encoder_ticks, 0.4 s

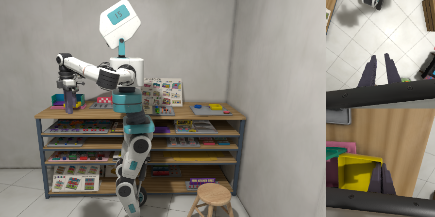R joints 80 68 -94 70 -89 76 13, 475 -530 57, 1 1 -100, 20 98 1, 2. L joints 102 76 -85 123 -78 102 -103, 350 332 240, 0 0 -100, -48 88 0, 22. Torso joints 386. Base. Camera 106 1538 565, -20 -95 -26, -98 20 2
2961,2826,977,2849,1039,2910,2200,2,3210,2913,1078,3450,1155,3211,880,22,386,0,0,2048

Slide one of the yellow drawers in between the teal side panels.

2961,2834,978,2847,1040,2910,2175,0,3210,2913,1078,3450,1156,3211,881,22,386,0,0,2048
